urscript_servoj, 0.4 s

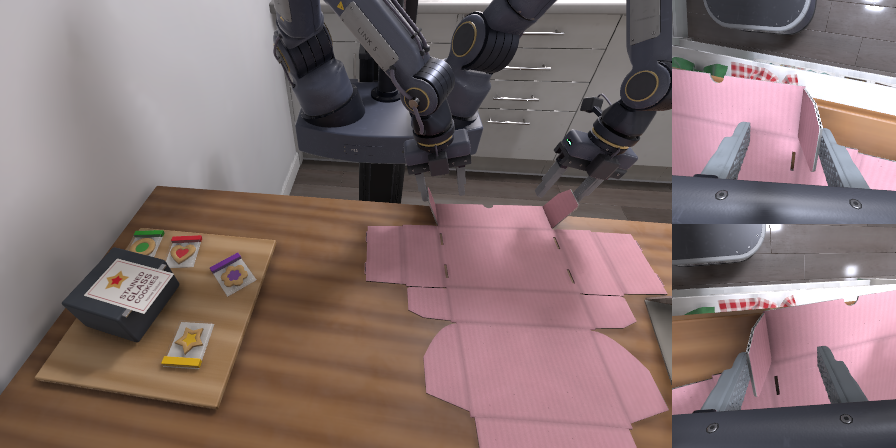R joints -30 47 13 105 -25 34 60, 365 110 70, 0 26 -96, 0 96 26, 60. L joints 25 19 -4 114 -4 45 -25, 363 330 71, 0 -26 -97, 0 97 -26, 61. Torso joints 507. Base. Camera 931 -27 563, -68 -10 -72, -9 99 -4
servoj([-0.5234, 0.8255, 0.2279, 1.8302, -0.4280, 0.5926, 1.0553]) # right
rq_move(117) # right
servoj([0.4309, 0.3288, -0.0625, 1.9813, -0.0761, 0.7876, -0.4370]) # left
rq_move(115) # left
set_torso([0.507])
set_base([0.000, 0.000, 0.0000])

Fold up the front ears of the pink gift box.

servoj([-0.5537, 0.8821, 0.2304, 1.7834, -0.4186, 0.5629, 1.0728]) # right
rq_move(149) # right
servoj([0.4093, 0.3467, -0.0426, 2.0194, -0.0473, 0.7478, -0.4148]) # left
rq_move(149) # left
set_base([0.000, 0.000, 0.0001])
